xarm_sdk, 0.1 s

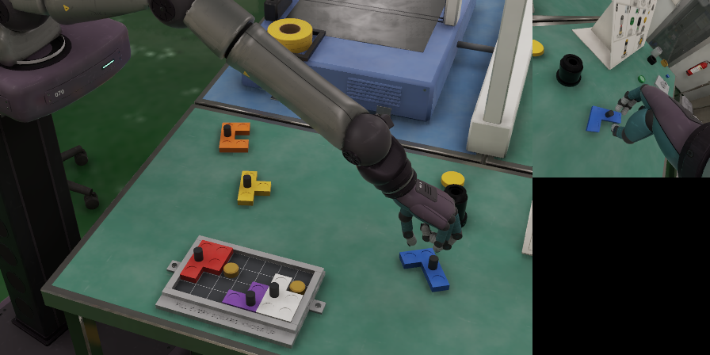R 796 151 78, -1 -1 -100, 88 47 -2, 26, tips 15 26 124, 24 67 126, 6 67 125, -10 40 66, -21 39 60. Base. Camera 1142 -744 980, -46 62 -63, 81 59 -2
arm.set_servo_cartesian([795.5, 150.8, 78.3, -179.1, -0.1, 117.8])
arm.set_gripper_position(230)
arm.move_thumb(15.2, 25.9, 124.1)
arm.move_index(23.8, 66.9, 125.6)
arm.move_middle(6.3, 66.9, 125.1)
arm.move_ring(-10.0, 40.2, 66.4)
arm.move_little(-21.4, 38.8, 59.9)
base.move(0.0, 0.0, 0.0)

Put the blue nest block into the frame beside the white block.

arm.set_servo_cartesian([808.4, 164.8, 46.6, -180.1, 0.1, 120.0])
arm.set_gripper_position(231)
arm.move_thumb(15.1, 25.3, 124.3)
arm.move_index(23.9, 66.8, 125.6)
arm.move_middle(5.5, 67.4, 124.6)
arm.move_ring(-9.6, 40.3, 66.2)
arm.move_little(-21.2, 39.2, 59.7)
base.move(-0.1, 0.0, 0.0)
